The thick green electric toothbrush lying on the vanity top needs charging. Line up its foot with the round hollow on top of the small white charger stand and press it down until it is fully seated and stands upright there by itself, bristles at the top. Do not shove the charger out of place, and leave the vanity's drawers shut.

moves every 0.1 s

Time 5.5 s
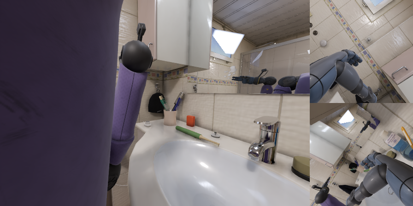C506 R568500255423485562561513578083t517489604i526592607m507592607e552551160 L481470362534486593594500466083t517511604i526408607m507408607e465548309 E559506

R499499499 L499499499
R499495499e503495497 L499495499e504498496
R498488499e506485492 L498488498e509492490
R498480498e508475490 L497480498e510484487
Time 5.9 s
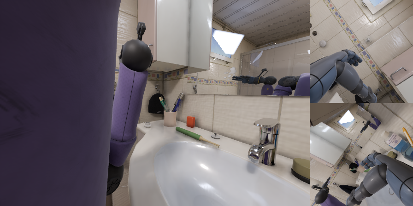C506 R568500255423485562561513578083t517489604i526592607m507592607e553551159 L480469362534486593594500466083t517511604i526408607m507408607e468550308 E559506

R499477498e507471491 L498477498e509480486
R499479499e504472493 L500479499e507480486
R500485500e503477494 L501485500e505485487
R500493500e503487496 L500493501e505493489
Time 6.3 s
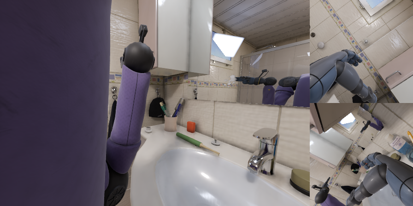C506 R569501256423485562561513578083t517489604i526592607m507592607e556548155 L482470363534486593594500466083t517511604i526408607m507408607e472550303 E559506

Re503496498
R500499500
hold
hold
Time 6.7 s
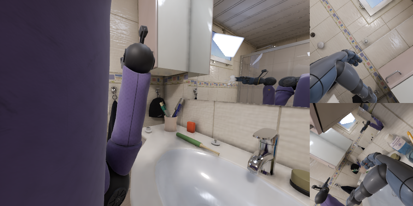C506 R569501256423485562561513578083t517489604i526592607m507592607e557547155 L482471363534486593594500466083t517511604i526408607m507408607e473550301 E559506

E463500
hold
hold
hold
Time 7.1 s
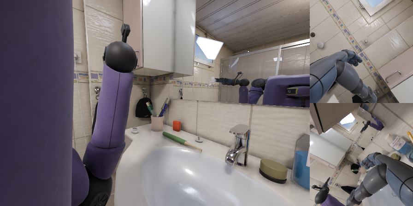C506 R565501264416485553551513585083t517489604i526592607m507592607e566547162 L465471360522486596597500478083t517511604i526408607m507408607e464550298 E552506

hold
hold
L504504501501498494500t500496501i500505500m500505500e500500499
L510511504503495488500t500489501i500512500m500512500e498500500
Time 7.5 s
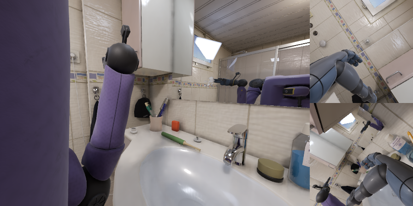C506 R565501265416485552550513585083t517489604i526592607m507592607e566547163 L466472361518483597598494480083t517509605i526411607m507411607e464550297 E552506

L517517507505492481500i500512500m500512500e497498505
L522521508506489476500t500489500i500511500m500511500e500494511
L523523509507488474500t500492501i500504500m500502500e506490514
L523523509507488474500t500496500i500504500m500504500e518489507
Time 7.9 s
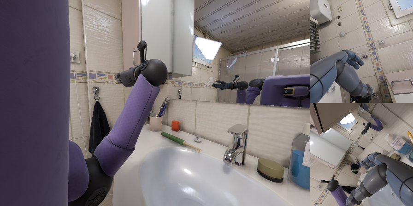C506 R565501265416485552550513585083t517489604i526592607m507592607e566547163 L475482364494472596592461495059t517496606i526422607m507422607e464548301 E552506

L524523509507489473500t500490500i500507500m500504500e530488499
L525522509507489473500t500501500i500501500m500500499
L525522510507489474500t500501500i500501500m500501500
L525522510507489474500t500504500i500499500m500499500
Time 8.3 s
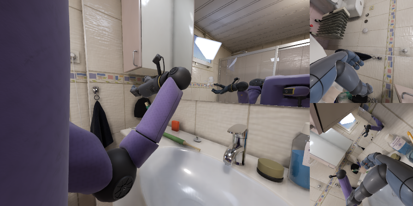C506 R565501265416485552550513585083t517489604i526592607m507592607e566547163 L486492369465470589570429503055t517494606i526424607m507424607e477542300 E552506

L524523510507489474500
L524522510507489474500
L525522510506489473500e524474504
L525521510506490473500e518473509
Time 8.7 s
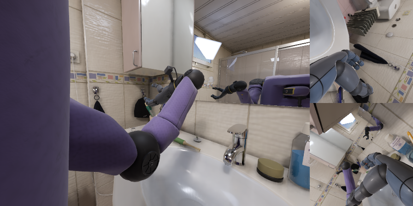C506 R565501265416485552550513585083t517489604i526592607m507592607e566547163 L495502372443479579541409505056t517495606i526424607m507424607e490531300 E552506

L524521511507489474500e514474510
L523521510507489474500e512474511
L523521510507489473500e511475509
L522520510507489473500e509476510
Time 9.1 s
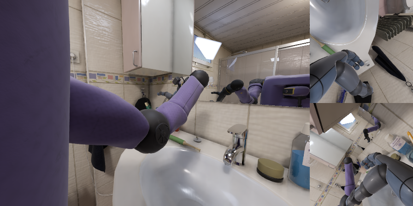C506 R565501265416485552550513585083t517489604i526592607m507592607e566547163 L507514377424501565497400497056t517496606i526424607m507424607e495520304 E552506

L522520510507489474500e507478508
L521520511507489473500e506480507
L521521510507489473500e505483505
L520520510507488473500e503487504
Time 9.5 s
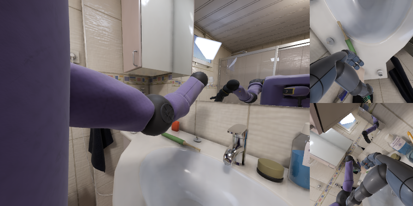C506 R565501265416485552550513585083t517489604i526592607m507592607e566547163 L516523381419523554464408485056t517496606i526424607m507424607e497512307 E552506

R499499499 L519520510507488473500e502491504
L518520510507489473500e500496502
L517520510507489473500e498501501
L515521510507488473500e494507503
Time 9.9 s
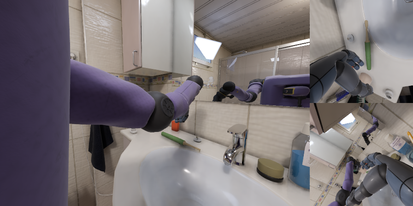C506 R565501264416485552550513585083t517489604i526592607m507592607e566547163 L526534386427554542432435465056t517496606i526424607m507424607e498511308 E552506

L514522510507488473500e493512502
L513521510507488473500e494514498
L511521510507489473500
L510521509508489473500
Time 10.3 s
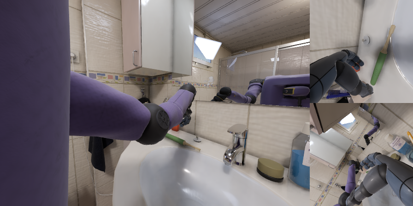C506 R565501264416485552550513585083t517489604i526592607m507592607e566547163 L532545391447576537421471446056t517496606i526424607m507424607e495517307 E552506

L508518508507490476500e492518495
L506516506505491480500e491515497
L503511505504493485500
L502508503503496490500
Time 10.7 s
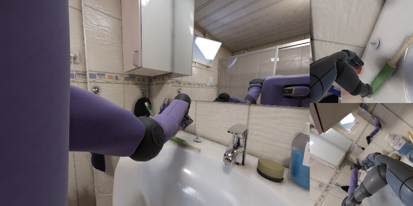C506 R565501264416485552550513585083t517489604i526592607m507592607e566547163 L536552394465586537424497435056t517496606i526424607m507424607e492525304 E552506

L501503501502498494500e495504501
hold
hold
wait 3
L498498499
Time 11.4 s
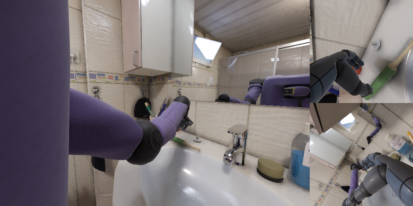C506 R565501265416485552550513585083t517489604i526592607m507592607e566547163 L536553394467587538425500434056t517496606i526424607m507424607e491526304 E552506

L498497499
L498497498
hold
hold
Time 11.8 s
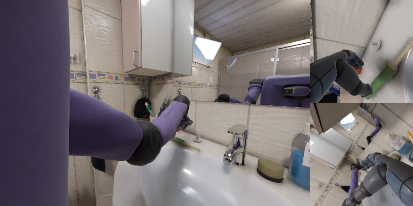C506 R565501264416485552550513585083t517489604i526592607m507592607e566547163 L535553394467587538425500434056t517496606i526424607m507424607e491527304 E552506

hold
L494507503t500496500i500505500m500505500
L488516506500502500500
L484523509500503501500
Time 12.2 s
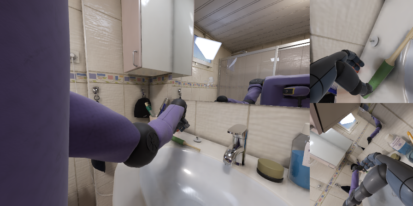C506 R565501264416485552550513585083t517489604i526592607m507592607e566547163 L532558396468587538424500436049t517493606i526428607m507428607e489528304 E552506

L484525511500503500500m500501500
L486523510500502500500t500491499i500506499m500503499
L489519507t500498500i500503500m500502500
L494513504t500492499i500507499m500504499
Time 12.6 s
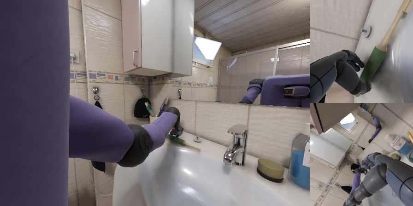C506 R565501264416485552550513585083t517489604i526592607m507592607e566547162 L527568400468587539422499437041t517488606i526431606m507431606e485530307 E552506

L496508503t500503500i500498500m500498500
L497502501
Lt500504500
hold
